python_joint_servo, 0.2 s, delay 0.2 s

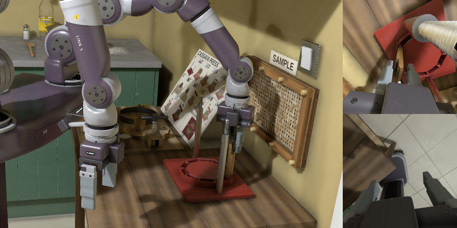R joints -7 2 44 118 0 16 7, 312 -159 142, 0 0 -100, 0 -100 0, 94. L joints 8 46 17 76 -1 42 -103, 535 254 124, 0 1 -100, -99 10 0, 30. Torso joints 748. Base. Camera 653 -962 624, -23 92 -33, 96 26 7
right.servo_j([-0.118, 0.035, 0.760, 2.065, -0.004, 0.283, 0.121])
right.gripper.move(0.094)
left.servo_j([0.132, 0.795, 0.289, 1.323, -0.012, 0.729, -1.795])
left.gripper.move(0.030)
torso.move(0.748)
base.move(0.000, 0.000, 0.000)

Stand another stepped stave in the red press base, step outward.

left.servo_j([0.134, 0.719, 0.263, 1.348, -0.011, 0.806, -1.799])
base.move(0.000, 0.000, -0.001)
